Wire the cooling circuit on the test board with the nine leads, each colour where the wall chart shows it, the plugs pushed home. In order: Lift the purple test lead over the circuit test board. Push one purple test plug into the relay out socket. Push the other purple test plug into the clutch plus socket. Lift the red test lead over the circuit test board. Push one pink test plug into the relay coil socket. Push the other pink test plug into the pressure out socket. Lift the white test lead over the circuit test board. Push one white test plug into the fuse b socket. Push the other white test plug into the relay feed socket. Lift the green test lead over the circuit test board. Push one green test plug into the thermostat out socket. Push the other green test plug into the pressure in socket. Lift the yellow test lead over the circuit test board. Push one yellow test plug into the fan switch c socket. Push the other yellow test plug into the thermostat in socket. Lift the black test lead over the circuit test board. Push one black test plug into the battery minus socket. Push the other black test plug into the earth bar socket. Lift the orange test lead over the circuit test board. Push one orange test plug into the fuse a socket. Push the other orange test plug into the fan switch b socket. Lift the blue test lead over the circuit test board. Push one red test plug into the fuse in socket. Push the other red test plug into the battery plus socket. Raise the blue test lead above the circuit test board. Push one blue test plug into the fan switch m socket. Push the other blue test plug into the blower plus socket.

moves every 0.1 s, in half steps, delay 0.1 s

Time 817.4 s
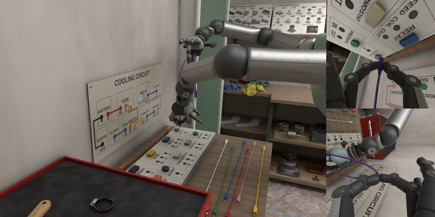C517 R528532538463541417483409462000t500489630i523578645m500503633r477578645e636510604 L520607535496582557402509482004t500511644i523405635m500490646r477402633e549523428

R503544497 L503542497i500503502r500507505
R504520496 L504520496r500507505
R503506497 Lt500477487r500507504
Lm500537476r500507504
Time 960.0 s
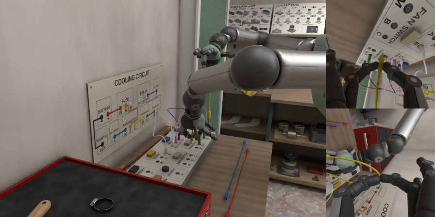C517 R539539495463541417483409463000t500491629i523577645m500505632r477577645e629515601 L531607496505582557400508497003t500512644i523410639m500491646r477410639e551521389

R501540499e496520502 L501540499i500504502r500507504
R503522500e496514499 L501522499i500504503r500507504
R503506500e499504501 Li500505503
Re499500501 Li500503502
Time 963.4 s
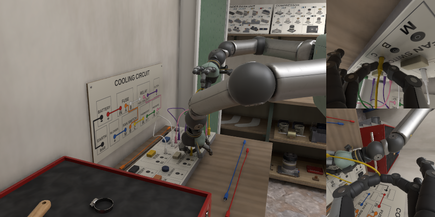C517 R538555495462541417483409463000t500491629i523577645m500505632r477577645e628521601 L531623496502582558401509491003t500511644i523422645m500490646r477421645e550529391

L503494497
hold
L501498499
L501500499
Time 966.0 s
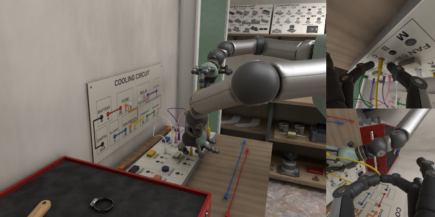C517 R537555496462541417483409463000t500491629i523577645m500505632r477577645e628521601 L532621490502582557401510489024t500522645i523400632m500480646r477402633e552528387

L568474443497470500500
L578476450497468500500
Re496502496 L567476467497470500500e519490465
Re497502500 L552472486497474500500e505484491
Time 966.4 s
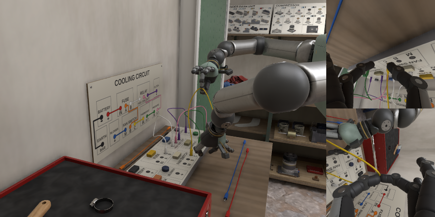C517 R538554495462541417483409462000t500491629i523577645m500505632r477577645e628521601 L546616478489583555406509467024t500522645i523400632m500480646r477402633e558527372

L528470505499482499500e492484512
L505474521500492500500
L495480523
hold
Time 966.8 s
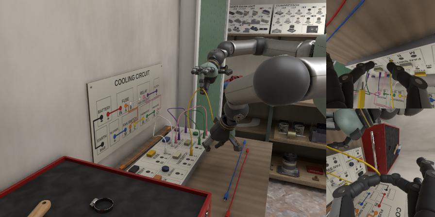C517 R537555496462541417483409463000t500491629i523577645m500505632r477577645e627521601 L550610480482583553410508457024t500522645i523400632m500480646r477402633e558524372

hold
hold
hold
hold
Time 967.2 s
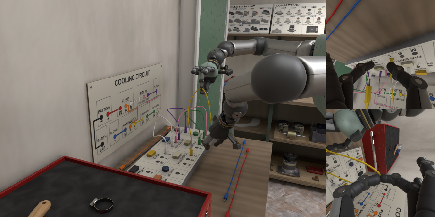C517 R537554496463541417483409463000t500491629i523577645m500505632r477577645e627521601 L550609481483583553410508457024t500522645i523400632m500480646r477402633e557523373

R501498499499500501500
hold
R503498500
hold
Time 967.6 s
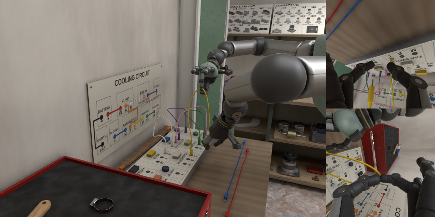C517 R537554496462541417483409463000t500491629i523577645m500505632r477577645e628522601 L550609481483583553410509457024t500522645i523400632m500480646r477402633e557523373

hold
hold
hold
hold
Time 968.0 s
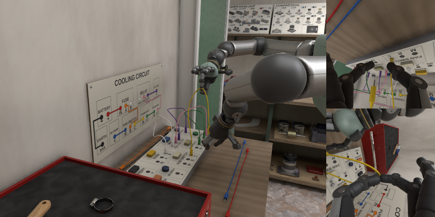C517 R537554496462541417483409463000t500491629i523577645m500505632r477577645e628522601 L550609481483583553410509457024t500522645i523400632m500480646r477402633e557523373

hold
hold
hold
hold
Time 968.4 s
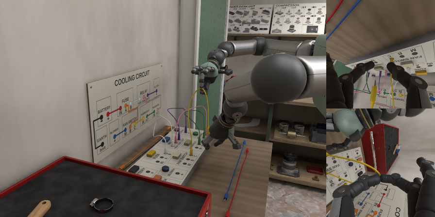C517 R537554496462541417483409463000t500491629i523577645m500505632r477577645e628522601 L550609481483583553410509457024t500522645i523400632m500480646r477402633e557523373

hold
L503474511500490500500
L504452523500482500500
L501444531499480499500
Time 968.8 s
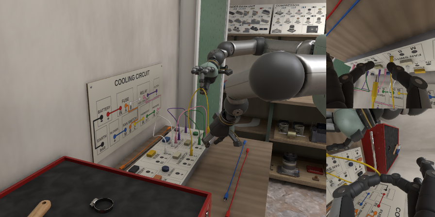C517 R537554495462541417483409463000t500491629i523577645m500505632r477577645e628522601 L550606483480583552412509453024t500522645i523400632m500480646r477402633e557522374

L495448534499482499500
L491462533500488500500
L485478527e491476533
L491490516e495488517
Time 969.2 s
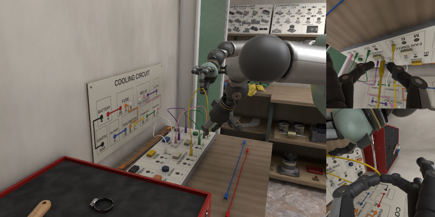C517 R537554496462540417483409463000t500491629i523577645m500505632r477577645e628522601 L548597490475584549418509443024t500522645i523400632m500480646r477402633e553515384

L499494504
hold
hold
hold
hold
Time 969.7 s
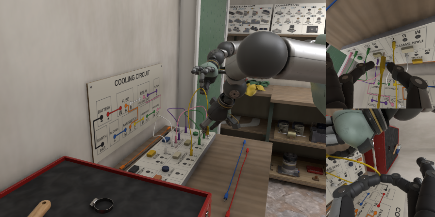C517 R537554496462541417483409463000t500491629i523577645m500505632r477577645e628522601 L547596491475583549418509443024t500522645i523400632m500480646r477402633e553513386

L497500497t500497500i500497497m500503500r500496496
L496500496t500496500m500505500
L497500497t500496500
Lt500496500i500497497m500505500
L501500499t500496500m500505500
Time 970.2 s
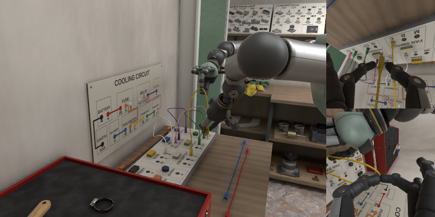C517 R537554496462541417483409463000t500491629i523577645m500505632r477577645e628522601 L546596490475583549418509443017t500519645i523401632m500484647r477402633e553513385

Lt500496500m500505500
L501500499t500496500m500505500
R501502501 L500502503t500496500m500505500
R496512521 L496510521500502500500t500497499m500506498r500496496
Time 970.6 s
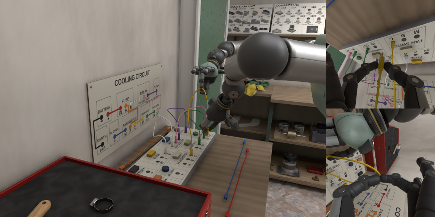C517 R537554496462541417483409463000t500491629i523577645m500505632r477577645e628522601 L546596490475583549418509443008t500515645i523401633m500489647r477402633e553514385

R491526541 L493518543501504501500t500488494i500499499m500520489r500498498
R486536558 L489526558501504501500t500479488i500502502m500532479r500501501
R485540568 L486530567501506501500t500476487i500505504m500535477r500504503
R484540570e513508507 L487534570503506503500i500506504r500505504
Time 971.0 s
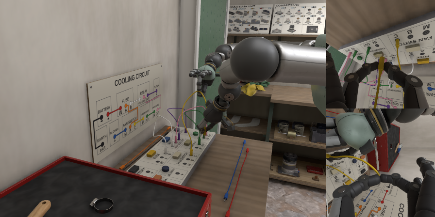C517 R535560504462541417483409463000t500491629i523577645m500505632r477577645e630524603 L544600498476583550417509445004t500513644i523403634m500491646r477403634e550517393

R486540561 L486536564503506503500t500482492i500506504m500528484r500506504e488528563
R490540548 L489540547i500506504r500506504e492524553
R494544533 L494544533501502501500t500483492i500507504m500527484
R498542514 L498542514t500482491i500507504m500529483r500505503
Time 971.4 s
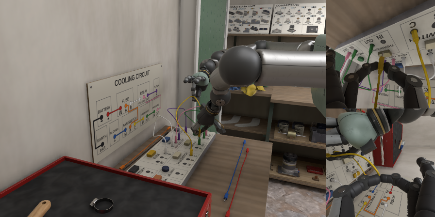C517 R532569518462540417484409463000t500491629i523577645m500505632r477577645e633526604 L540609512477583551415508449003t500512644i523410639m500491646r477410639e548522406

R499536501 L501536501t500487494i500506503m500521489r500505503
R501518496 L501518496501500501500t500490496i500506503m500516492r500505503
hold
Li500504502m500517492
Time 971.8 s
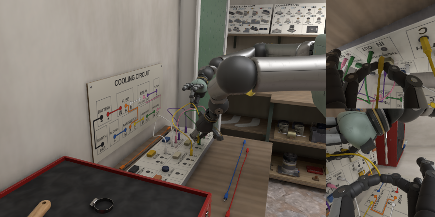C517 R531577520462540417483409463000t500491629i523577645m500505632r477577645e633529604 L540617515477582552414508449004t500513644i523418643m500491646r477415642e548528409

Lt500490496i500503501
hold
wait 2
R501498496 L500498497
hold
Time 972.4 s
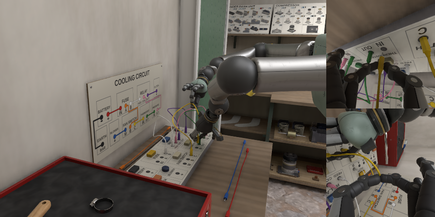C517 R531577520462541417483409463000t500491629i523577645m500505632r477577645e633529604 L540617514477582552414508449004t500513644i523422645m500491646r477417643e548528408

hold
hold
R499504499504500498500 L503504494499500501500
R496510499507500498500 L503508494497500503500
R493514499510500498500 L503510497
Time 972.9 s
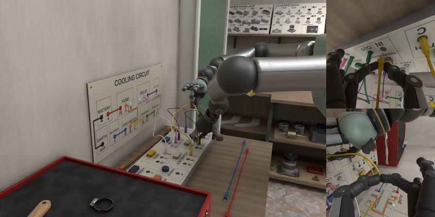C517 R531577520462542417483409462000t500491629i523577645m500505632r477577645e632529604 L539617514476582552414507449004t500513644i523422645m500491646r477417643e548528408

R490520499511502497500 L500508500
R487522499514502497500 L500506503
R487526499517500497500 L500504503
R487526499517500497500 L500504500
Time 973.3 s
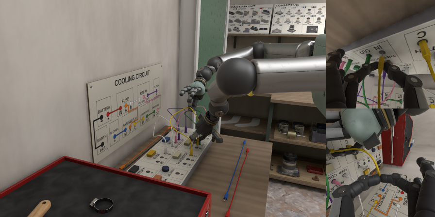C517 R529582520463549421481413455000t500491629i523577645m500505632r477577645e628527602 L539619514476582551414506449004t500513644i523422645m500491646r477417643e548529410

R487528499517502497500 L501504496
R486526500517502497500 L503508494
R486526500517500497500 L501510496
R487528499517500497500 L501514496t500489495m500519491
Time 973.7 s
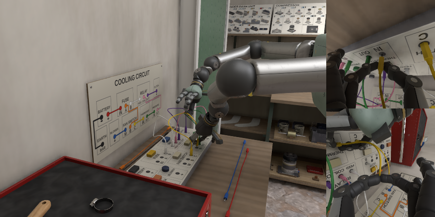C517 R525588521464559428478420445000t500491629i523577645m500505632r477577645e623525598 L539620514476582551414506449004t500513644i523422645m500491646r477417643e548530410

R486528500517502497500 L503518494t500486494m500522489
R486524500515502495500 L503522494t500484492m500526486
R487522499514500497500 L504522493t500482491m500529483
R489522498513500498500 L505524491t500480490m500532480
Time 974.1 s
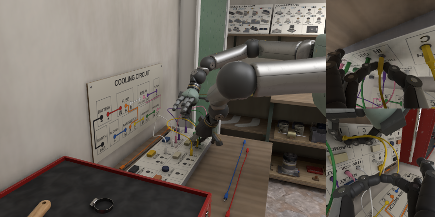C517 R522594521465569436476427436000t500491629i523577645m500505632r477577645e617524594 L539622515475582552414506449004t500512644i523422645m500491646r477417643e548531409

R489520500513502498500 L505526491t500478488m500535477
R490518499511502497500e477490478 L505526491
R492516500510500498500 Le499506504
R493514499510500498500 L505516491t500479489
